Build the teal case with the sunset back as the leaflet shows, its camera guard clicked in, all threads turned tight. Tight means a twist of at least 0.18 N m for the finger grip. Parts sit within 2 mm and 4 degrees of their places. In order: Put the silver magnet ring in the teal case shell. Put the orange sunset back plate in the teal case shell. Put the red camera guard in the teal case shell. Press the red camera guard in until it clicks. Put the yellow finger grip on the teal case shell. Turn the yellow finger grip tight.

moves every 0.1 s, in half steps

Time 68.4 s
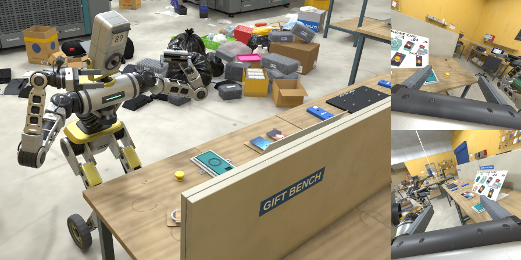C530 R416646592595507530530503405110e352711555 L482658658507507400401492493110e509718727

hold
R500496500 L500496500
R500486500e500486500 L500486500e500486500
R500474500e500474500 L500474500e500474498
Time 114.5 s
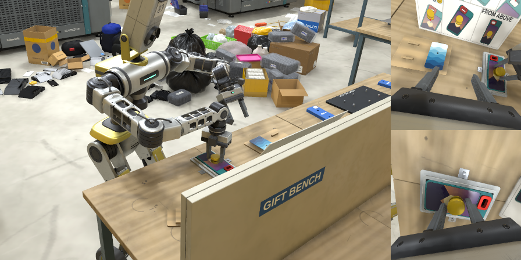C530 R525726578500600500594500465045e467671536 L553702620540577450422500438077e534680716

R500500500500392500500
R500500500500392500500
R500500498500392500500
R500500500500392500500
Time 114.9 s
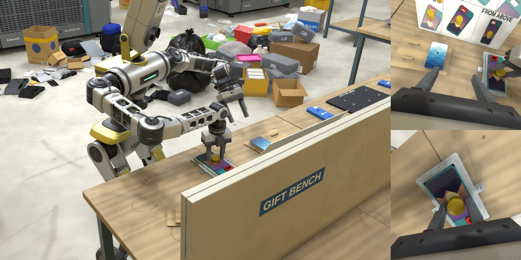C530 R525726578500600500590500544045e467669535 L553702620540577450422500438077e534680716

R500500500500392502500
R500500500500392502500
R500500500500392500500
R500500500500392500500
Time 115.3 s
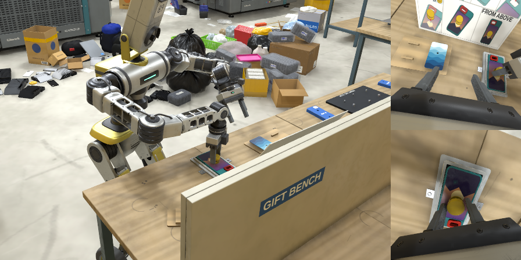C530 R525726578500600500530500596045e467667535 L553702620540577450422500438077e534680716

R500500500500392500500
R500500500500416500500
R500500500500458500500
hold
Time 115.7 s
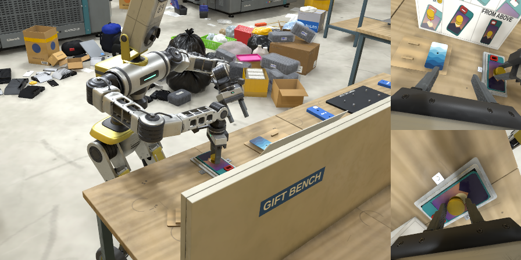C530 R525726578500600500471500596045e467666535 L553702620540577450422500438077e534680716

hold
R500500500500502500496
hold
R500500500500500500496
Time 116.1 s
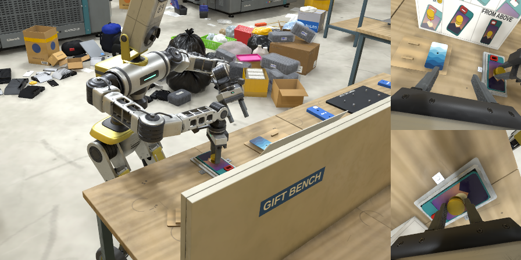C530 R525726578500600500472500596041e467666535 L553702620540577450422500438077e534680716

hold
R500500500500500500496
hold
R500500500500524500496
R500500500500568500500
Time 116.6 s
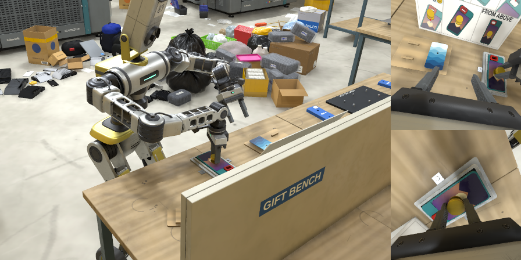C530 R525726578500600500478500598036e467666535 L553702620540577450422500438077e534680716

R500500500500600500500
R500500500500608500500
R500500500500608500500
R500500500500610500500
